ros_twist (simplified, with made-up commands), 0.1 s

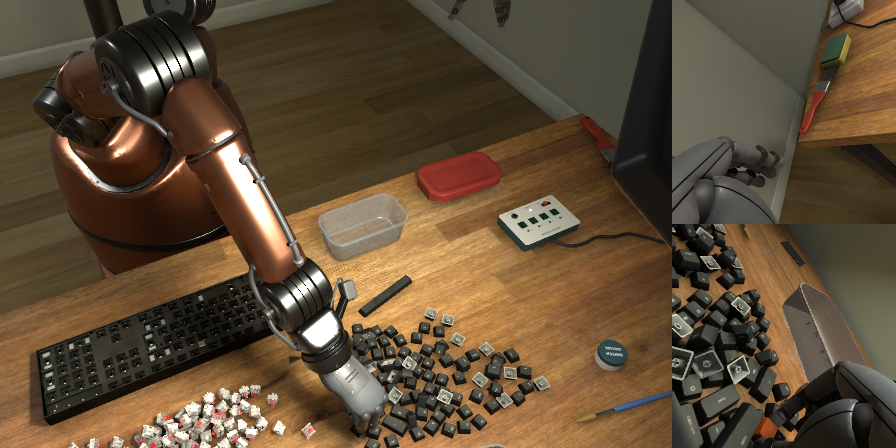R 531 -453 23, -1 1 -100, 87 -49 -1, 4, tips 12 26 104, 13 49 105, 5 36 61, -9 34 54. L 594 336 203, 0 0 -100, -100 0 0, 81, tips 13 10 103, 18 -89 104, 3 -89 105, -11 -90 102. Camera 580 -796 770, -16 66 -73, 97 24 0

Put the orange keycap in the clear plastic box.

right_twist: {linear: {x: 0.000, y: 0.000, z: 0.055}, angular: {x: 0.00, y: 0.00, z: 0.00}}
right_gripper: {position: 0.000}
right_thumb: {thumb_x: 0.000, thumb_y: 0.000, thumb_z: 0.000}
right_index: {index_x: 0.000, index_y: 0.000, index_z: 0.000}
right_middle: {middle_x: 0.000, middle_y: 0.001, middle_z: -0.012}
right_ring: {ring_x: 0.000, ring_y: 0.000, ring_z: 0.000}
left_twist: {linear: {x: 0.000, y: 0.000, z: 0.000}, angular: {x: 0.00, y: 0.00, z: 0.00}}
left_gripper: {position: 0.081}
left_thumb: {thumb_x: 0.000, thumb_y: 0.000, thumb_z: 0.000}
left_index: {index_x: 0.000, index_y: 0.000, index_z: 0.000}
left_middle: {middle_x: 0.000, middle_y: 0.000, middle_z: 0.000}
left_ring: {ring_x: 0.000, ring_y: 0.000, ring_z: 0.000}
